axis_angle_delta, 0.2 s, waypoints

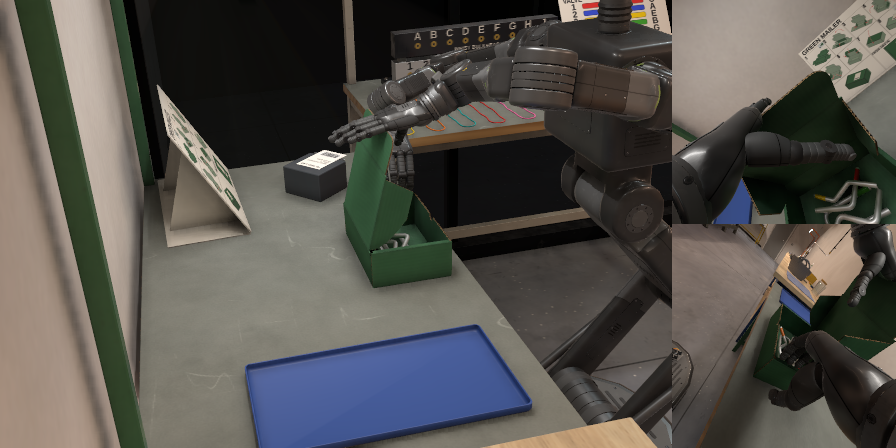R 399 -150 936, 4 26 -97, 11 96 26, 50, tips 15 14 125, 21 79 125, 4 79 125, -12 80 122, -27 82 109. L 495 6 1076, 36 -4 -93, -93 10 -36, 96, tips 91 1 99, 23 -144 97, 4 -152 103, -17 -142 101, -32 -123 85. Base. Camera 849 1421 1646, -16 -88 -44, -98 21 -6

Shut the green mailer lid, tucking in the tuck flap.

right position: -0.2 -0.1 -0.7; rotation: -0.77 0.62 0.15 1.3; gripper: 4.8; thumb: 0.0 0.0 0.0; index: 0.0 0.0 0.0; middle: 0.1 -0.3 0.1; ring: 0.0 0.0 0.0; little: 0.0 0.0 0.0
left position: 0.6 0.0 -0.5; rotation: -0.18 0.98 -0.02 1.0; thumb: 0.0 0.0 0.0; index: 0.0 0.0 0.0; ring: 0.0 0.0 0.0; little: 0.0 0.0 -0.1
base: 0.0 0.0 0.0
